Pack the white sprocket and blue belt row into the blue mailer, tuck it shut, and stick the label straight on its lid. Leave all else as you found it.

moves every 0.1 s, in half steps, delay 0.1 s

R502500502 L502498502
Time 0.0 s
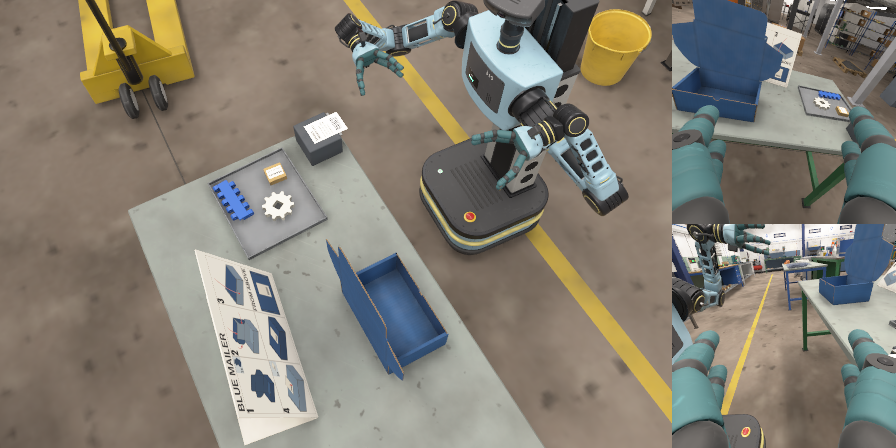C561 R514845569544513411410509457112t519434631i519566631m481566631r481434631e532890654 L578813467409526466460474588112t519566631i519434631m481434631r481566631e665863470

R499494508502504500500
R496488517506512499500
R489474533514526499500
R483462550522540498500
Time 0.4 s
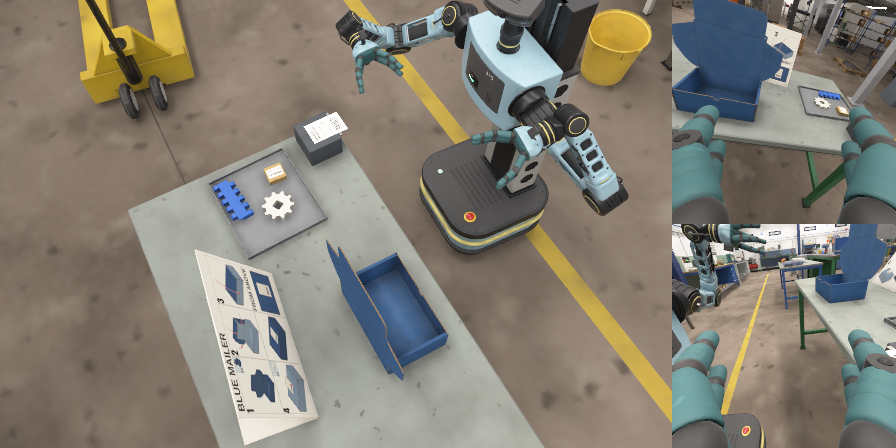C561 R512844571537516409407511464112t519434631i519566631m481566631r481434631e532889658 L578813467409526466460474588112t519566631i519434631m481434631r481566631e665863470

R481460554524542498500
R484466546520536498500
R489478529512522499500
R495488513506512499500
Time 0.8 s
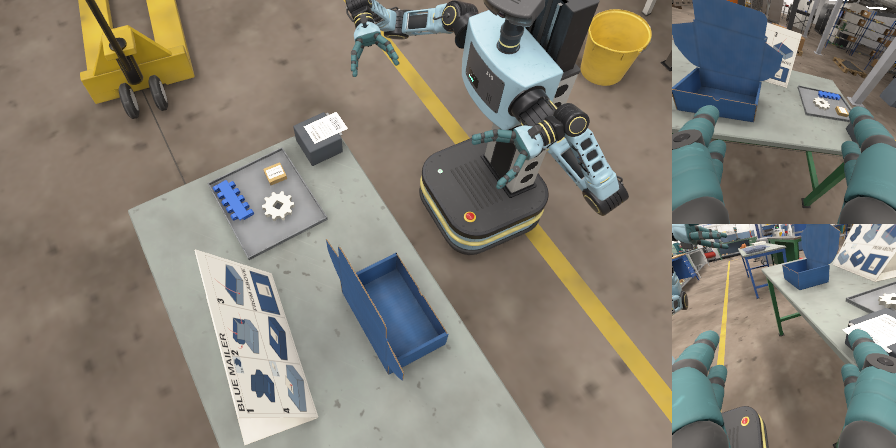C561 R509838579517527405402515486112t519434631i519566631m481566631r481434631e532882667 L578813467409525466460474588112t519566631i519434631m481434631r481566631e665863470

R498496504
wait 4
R502498502
hold
hold
R502500502
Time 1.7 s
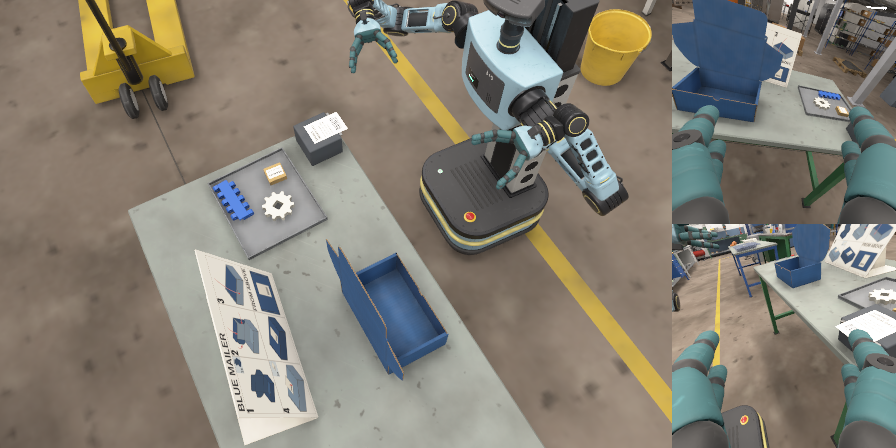C561 R508837580514529405402515490112t519434631i519566631m481566631r481434631e532880669 L578813467409526466460474588112t519566631i519434631m481434631r481566631e665863470

R502496502 L502496502
R502486502e500488498 L502486502e500488500
R502472502e500474498 L500472502e500474500
R502458502e502460500 L500458502e500458502
R502446502e498448500 L502446502e500448500
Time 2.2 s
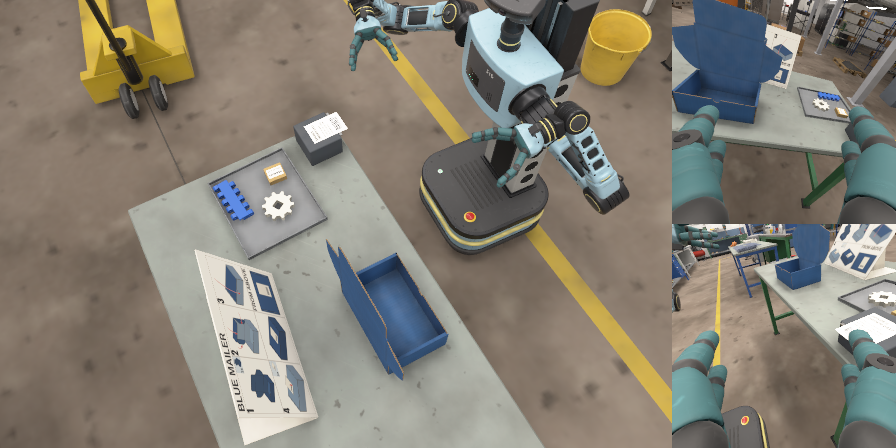C561 R508833580514529405402515490112t519434631i519566631m481566631r481434631e532876668 L577809467409526466460474588112t519566631i519434631m481434631r481566631e665859469

R502436502e494440499 L502436502e495438494
R502438500e494442499 L502438502e495440494
R502446500e498448500 L502444502e498446498
R502450502e500450500 L502450500e500450500
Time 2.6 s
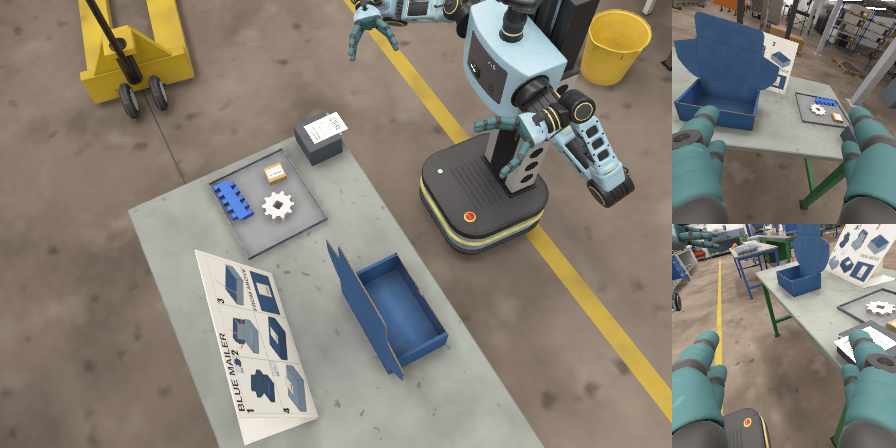C561 R508822580514529405402515490112t519434631i519566631m481566631r481434631e531866668 L577798467409526466460474588112t519566631i519434631m481434631r481566631e665848469

R502450502e500452500 L502450500e500452500
R502452502e500452500 L502452502e500454502
R500450502e500450500 L502448502e500450500
R500450502e500450500 L502450502e500450500
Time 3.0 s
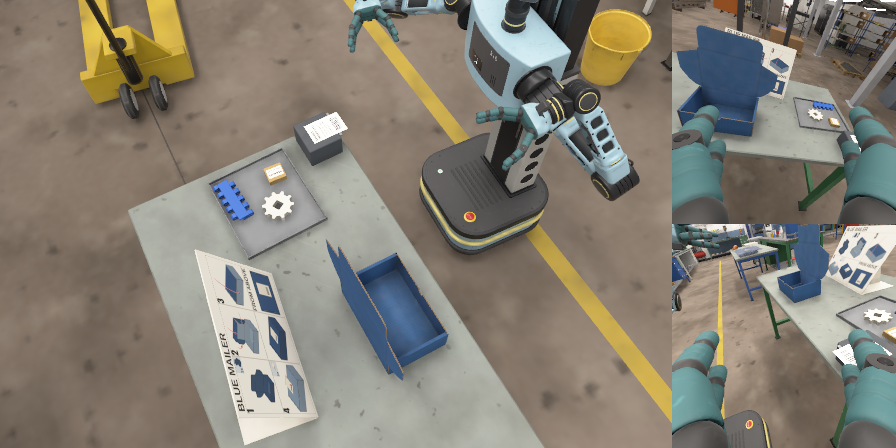C561 R508815580514529405402515490112t519434631i519566631m481566631r481434631e531859668 L577790467409526466460474588112t519566631i519434631m481434631r481566631e665841469

R502450502e500452500 L502450502e500452500
R502452500e500452500 L502452502e502454502
R502452500e500452500 L502452502e502452502
R502452502e500452500 L502452502e500454502
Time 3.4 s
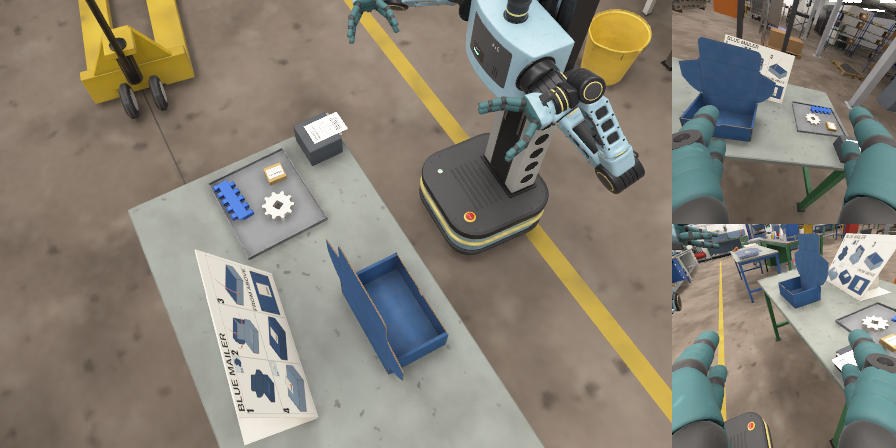C561 R508805580514529405402515490112t519434631i519566631m481566631r481434631e531848668 L578780467409526466460474588112t519566631i519434631m481434631r481566631e665830469

R502456502e504456500 L502456502e502456502
R502464502e508462501 L502464500e505464508
R502478502e506474501 L502478502e505478506
hold
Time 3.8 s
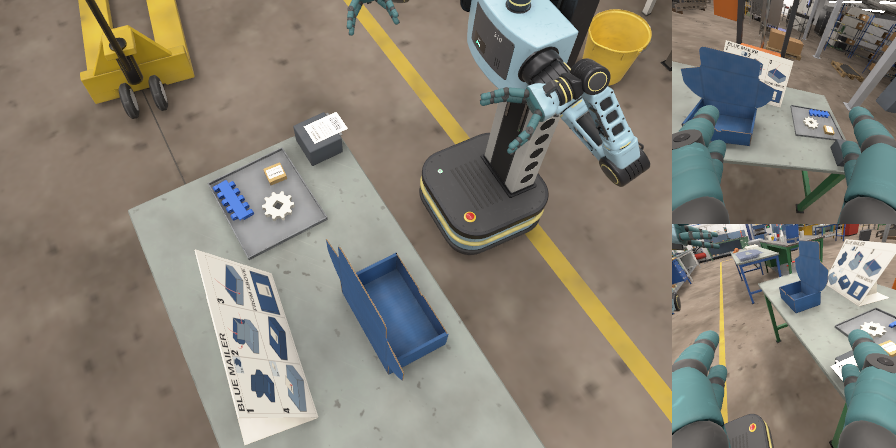C561 R508798580514529405402515490112t519434631i519566631m481566631r481434631e532841669 L578774467410526466460474588112t519566631i519434631m481434631r481566631e665824470

hold
hold
hold
hold
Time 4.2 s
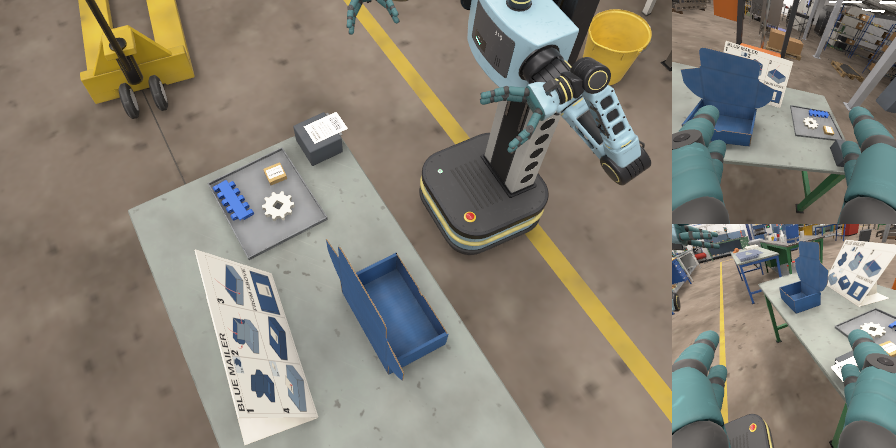C561 R508798580514529405402515490112t519434631i519566631m481566631r481434631e532841669 L577774467410526466460474588112t519566631i519434631m481434631r481566631e665824470

L502498502
B502501501
B507505503
B515511505
B522517507
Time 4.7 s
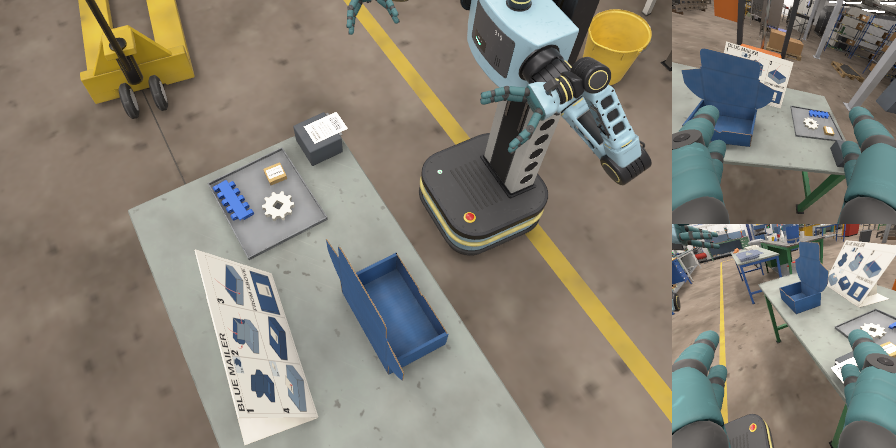C561 R508798578515529405402515489112t519434631i519566631m481566631r481434631e530841665 L577773466410525465459475588112t519566631i519434631m481434631r481566631e664823467

B529521510
B535526512
B540530514
B545534516
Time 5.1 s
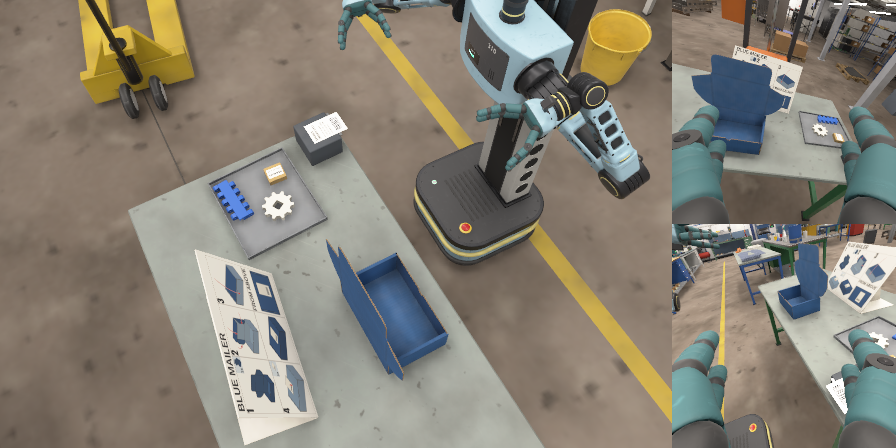C561 R501798562517529406402515487112t519434631i519566631m481566631r481434631e521841651 L573773452411525463457475587112t519566631i519434631m481434631r481566631e661823457

B549537518
B552539519
B554541519
B555542520
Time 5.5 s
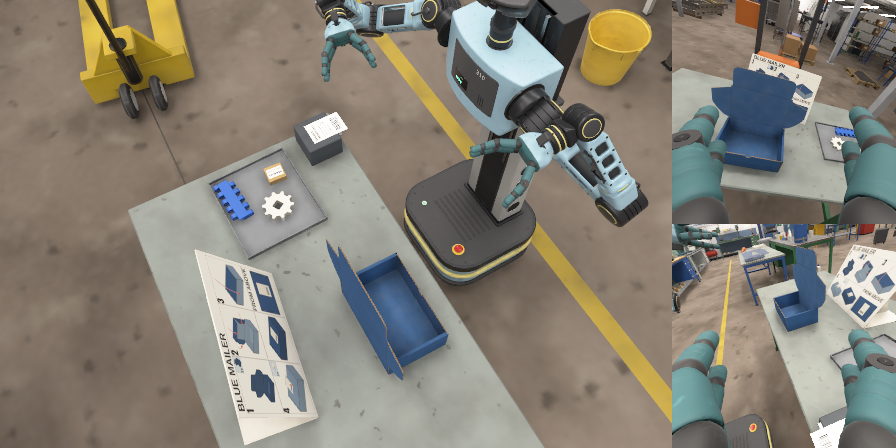C561 R488798529523529407403515481112t519434631i519566631m481566631r481434631e501841615 L567773423413526458452474584112t519566631i519434631m481434631r481566631e654823430

B556542520
B555541519
L502498502 B553540519
B550538518
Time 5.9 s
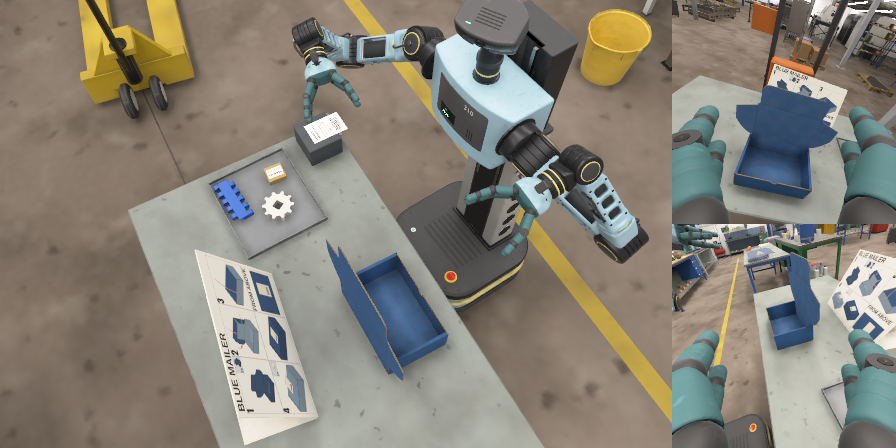C561 R478798499528529408404515476112t519434631i519566631m481566631r481434631e489841590 L563774397415526453448474581112t519566631i519434631m481434631r481566631e650823412

B547535517
B542531515
B537527513
B531523511
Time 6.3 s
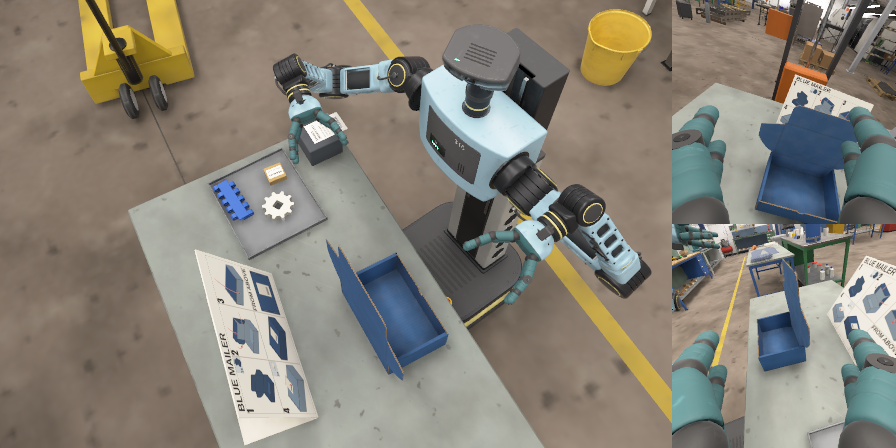C561 R470798466533529410406515470112t519434631i519566631m481566631r481434631e475841555 L560774369418526449443474578112t519566631i519434631m481434631r481566631e645823388

B525519509
B518513506
B511508503
hold
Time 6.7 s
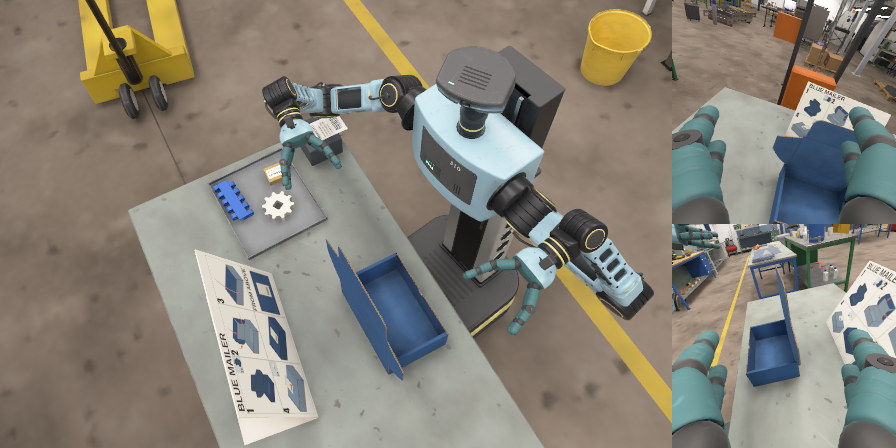C561 R467798452535529411406515468112t519434631i519566631m481566631r481434631e471841545 L559774357419526447441474577112t519566631i519434631m481434631r481566631e644823380

hold
hold
hold
hold
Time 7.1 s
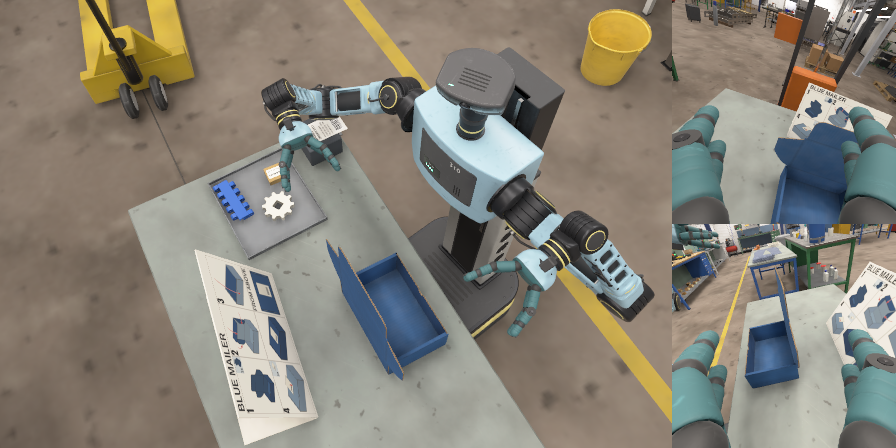C561 R467798452535529411406515468112t519434631i519566631m481566631r481434631e470841543 L559773357419525447441474577112t519566631i519434631m481434631r481566631e644823379

hold
hold
hold
hold
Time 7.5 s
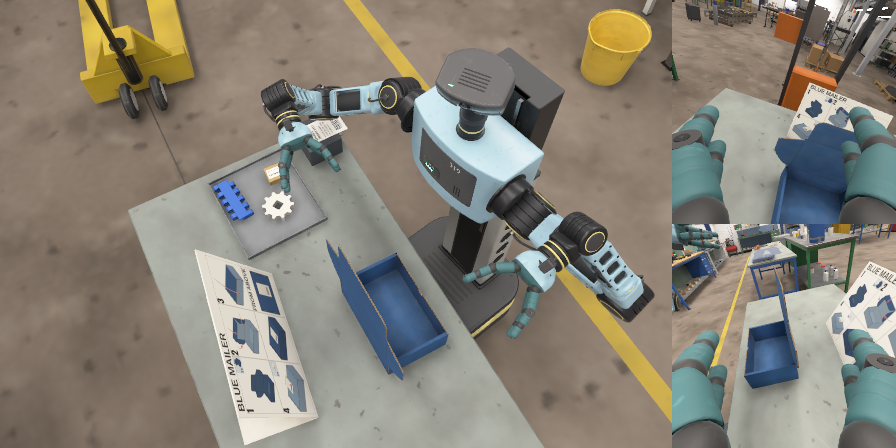C561 R467798451535529411406515468112t519434631i519566631m481566631r481434631e470841543 L559773356419526447441474577112t519566631i519434631m481434631r481566631e644823379

hold
R495512509506504501500t500502500i500498500m500498500r500502500
R486526517512508503500t500510500i500491500m500491500r500509500
R471550533525514506500t500507502i500488503m500488503r500512503
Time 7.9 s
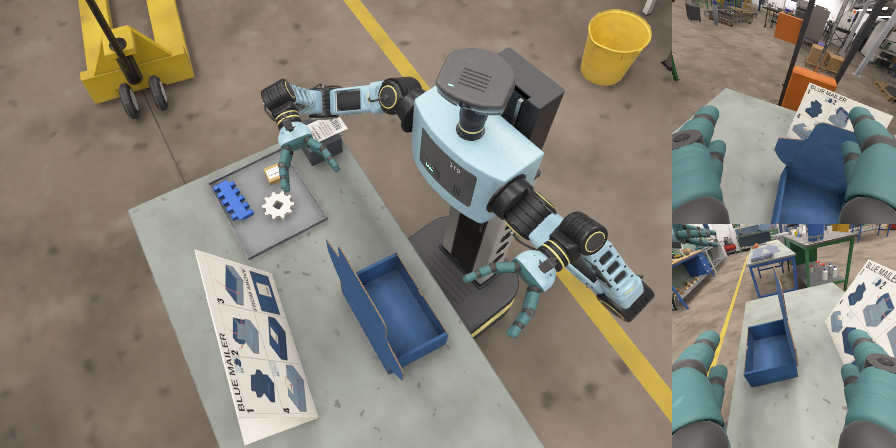C561 R466799452534531411406515470112t519436631i519565631m481565631r481435631e470841544 L559773356419526447441474577112t519566631i519434631m481434631r481566631e644823379

R458570544533520509500t500503500i500497500m500497500r500503500
R451586551539524510500t500503499i500498499m500498499r500502499
R449592551541526510500t500502498
R451596551541526510500t500503499i500498499m500498499r500502499
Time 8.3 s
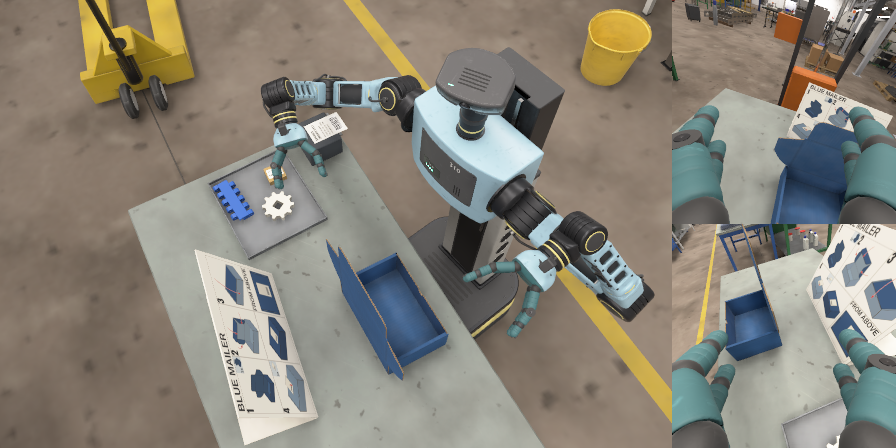C561 R458812459521549415402515484099t519443631i519557632m481557632r481443632e473839552 L559773357419526447441474577112t519566631i519434631m481434631r481566631e644823379

R451598551539524510500t500507501i500489501m500489501r500511501
R451598551537524510500t500518501i500474501m500474501r500526501
R451598551535524511500t500499500i500501500m500501500r500499500
R451598551533522509500
